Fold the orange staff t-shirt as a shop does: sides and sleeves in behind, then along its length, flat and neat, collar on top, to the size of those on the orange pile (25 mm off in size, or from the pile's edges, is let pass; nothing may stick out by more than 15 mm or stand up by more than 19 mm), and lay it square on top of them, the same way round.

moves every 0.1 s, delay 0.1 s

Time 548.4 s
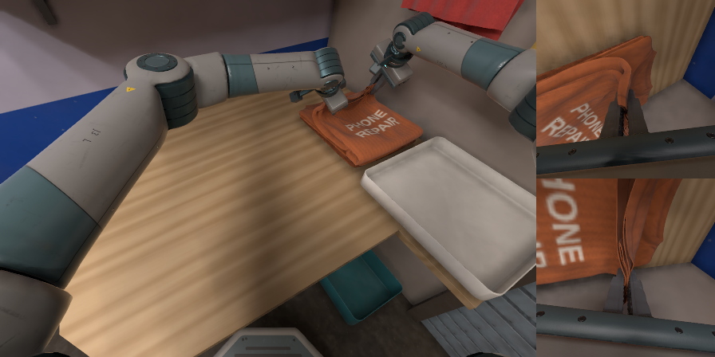C550 R594610444506585552454456577007e616550327 L554611420530574560453456577008e459551340 E500550

R496511505500499500500 L497510503
R496511505500499500500 L497510503500499500500e507507499
R496510504 L497510502500499500500e507505499
R496510503500499501500 L497509502
R496508503 L498508501500499500500
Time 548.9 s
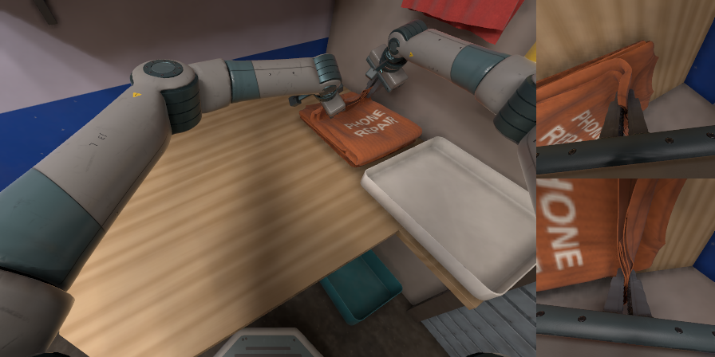C550 R593615446505586551453457577007e612553329 L553615422529574561452456576008e460553340 E500550

R498507502 L498507501
R498505501 L498505501
R499503501 L498504501
R499502500
hold
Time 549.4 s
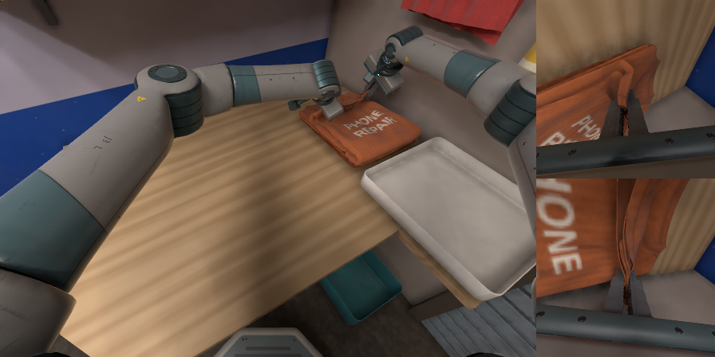C550 R592619448504586551453456577007e610555330 L553619423528574561452456576008e461555340 E500550

hold
hold
hold
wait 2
R498499500501500500505 L498499499500500500505
R498498501500500500513 L498499500500500500512
